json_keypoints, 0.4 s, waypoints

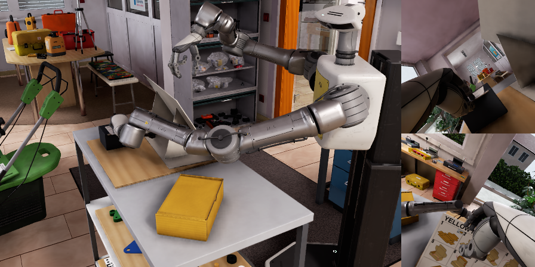R 599 -16 341, -6 13 -99, 91 42 0, 43, tips 14 21 134, 25 80 136, 7 81 135, -11 44 71. L 881 -25 93, 39 -59 -70, -39 59 -71, 2, tips 17 -41 134, 26 -59 135, 7 -61 136, -11 -43 68. Base. Camera 407 1372 692, 10 -92 -39, -100 -9 -2
{"right": {"points": [605.7, -31.3, 459.9, 570.8, -28.9, 341.0, 627.4, -2.4, 341.3], "thumb": [13.8, 21.5, 134.0], "index": [25.4, 79.9, 135.6], "middle": [6.5, 80.5, 135.3], "ring": [-10.8, 43.5, 71.3]}, "left": {"points": [834.5, 46.0, 178.0, 877.0, -18.6, 85.5, 885.7, -31.7, 101.3], "thumb": [17.1, -41.4, 133.9], "index": [25.7, -58.7, 134.9], "middle": [6.9, -61.0, 136.2], "ring": [-10.6, -43.5, 67.9]}, "base": [0.0, 0.0, 0.000]}

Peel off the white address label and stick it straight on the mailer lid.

{"right": {"points": [606.6, -31.3, 459.5, 571.5, -29.0, 340.6, 628.2, -2.5, 340.9], "thumb": [14.0, 21.5, 134.1], "index": [25.4, 79.8, 135.6], "middle": [6.5, 80.3, 135.3], "ring": [-10.8, 43.5, 71.6]}, "left": {"points": [832.0, 48.6, 210.3, 874.1, -15.0, 117.0, 882.0, -27.0, 130.9], "thumb": [17.4, -51.0, 131.4], "index": [24.6, -53.9, 133.5], "middle": [6.6, -54.6, 133.2], "ring": [-10.6, -44.5, 62.9]}, "base": [-0.1, 0.0, 0.000]}
